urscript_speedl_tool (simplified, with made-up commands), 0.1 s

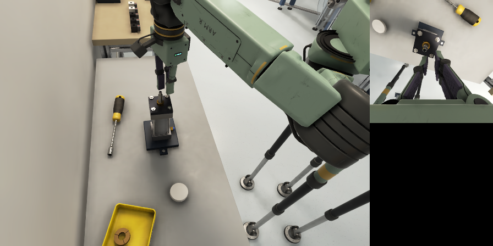R -13 393 439, 0 100 0, -51 0 86, 15. Base. Camera 584, 6 78 62, 100 -8 0

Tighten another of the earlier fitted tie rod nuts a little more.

speedl(in_tool([0.005, 0.002, 0.069, 0.00, 0.00, 0.00]), a=5)
rq_move(223)
set_base([0.000, 0.000, 0.00])
